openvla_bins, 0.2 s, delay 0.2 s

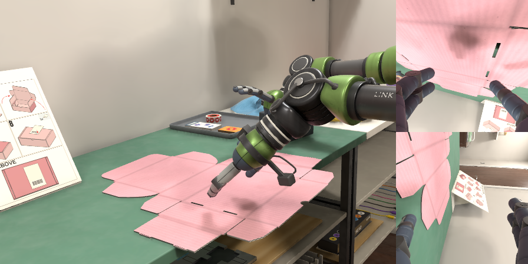R 113 -39 1156, -85 27 -46, -6 -91 -42, 126, tips 0 -76 145, 12 74 147, -12 74 147. L 64 90 865, -33 53 78, -71 41 -57, 79, tips 0 49 146, 12 -47 147, -12 -47 147. Base. Camera 1189, -6 -96 -26

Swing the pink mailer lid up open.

128 128 128 128 128 128 255 128 128 128 128 128 128 128 128 128 158 129 131 121 118 131 160 128 128 128 128 128 128 128 128 128 128 128 128
